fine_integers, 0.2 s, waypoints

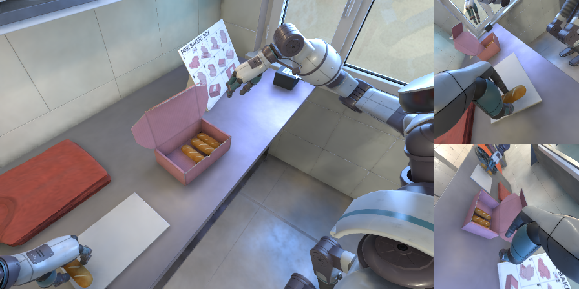R 726 -101 202, 37 3 -93, 25 96 13, 22, tips 22 29 153, 23 87 155, 8 54 93. L 605 618 55, 8 -1 -100, -17 98 -2, 16, tips 21 -32 153, 23 -82 154, 8 -56 78. Camera 237 505 738, 47 -49 -73, -69 -72 4
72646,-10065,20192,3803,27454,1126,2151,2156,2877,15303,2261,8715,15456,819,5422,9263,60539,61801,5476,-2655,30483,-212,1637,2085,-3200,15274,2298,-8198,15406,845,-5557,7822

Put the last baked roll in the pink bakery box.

72645,-10019,20141,3796,27453,1132,2107,2167,2872,15300,2184,8804,15470,810,5479,9407,60620,61469,9948,-2670,30502,-205,141,2205,-3937,15147,2397,-7496,15235,846,-5560,7808
